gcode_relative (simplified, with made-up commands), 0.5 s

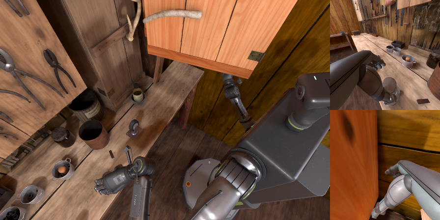R 572 -340 1302, 84 21 51, 22 -97 3, 114, tips 18 -13 147, 25 124 148, 5 125 149, -15 125 145, -33 123 122. L 454 611 1182, 50 12 -85, 0 -99 -14, 98, tips 18 2 148, 25 -113 149, 5 -113 149, -15 -114 145, -33 -115 126. Camera 156 528 2032, 39 -37 -84, -66 -75 2

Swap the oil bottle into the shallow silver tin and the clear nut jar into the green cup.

T2 G91 G1 X-7.0 Y8.0 Z-20.0 A-0.7 B0.6 C1.3 S97.8
